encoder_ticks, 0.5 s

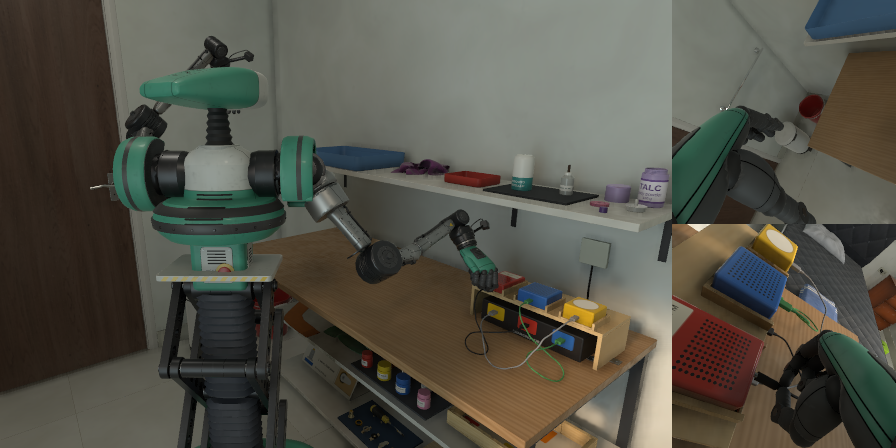R joints -18 34 57 89 -2 -107 95, 91 -723 109, 2 -5 -100, -87 -49 0, 0, tips 17 36 107, 19 52 108, 7 44 67, -9 40 59, -21 39 53. L joints 114 20 -54 79 68 -115 49, 484 77 625, 0 0 -100, -100 0 0, 96, tips 15 12 123, 21 -106 124, 4 -106 125, -13 -107 122, -28 -104 102. Torso joints 326. Base. Camera -1097 -319 636, 97 2 -26, 2 -100 -1
1845,2433,2694,3065,2026,826,3131,0,17,36,107,19,52,108,7,44,67,-9,40,59,-21,39,53,3343,2279,1431,2944,2816,737,2600,96,15,12,123,21,-106,124,4,-106,125,-13,-107,122,-28,-104,102,326,0,0,2048

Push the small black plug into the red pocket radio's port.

1849,2441,2696,3057,2027,824,3127,0,19,52,98,22,38,98,7,45,62,-10,42,57,-21,40,51,3343,2278,1430,2942,2816,737,2600,96,15,12,123,21,-106,124,4,-106,125,-13,-107,122,-28,-104,102,326,0,0,2048
